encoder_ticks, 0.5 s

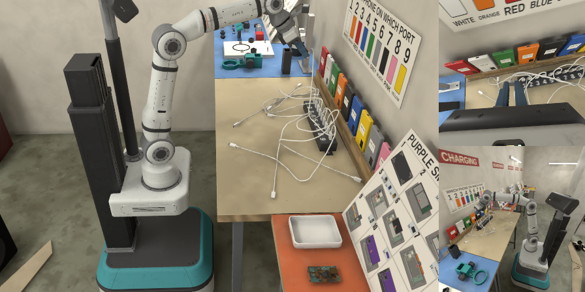R joints -20 6 77 -14 62 30, 615 146 223, 61 -1 -79, -11 -99 -6, 11. Torso joints 208. Base. Camera 280 -1175 772, 1 81 -59, 100 -2 -1
1825,2120,2926,1884,2748,2387,11,208,0,0,2048

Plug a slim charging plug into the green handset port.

1840,2253,2831,1825,2595,2336,0,208,0,0,2048
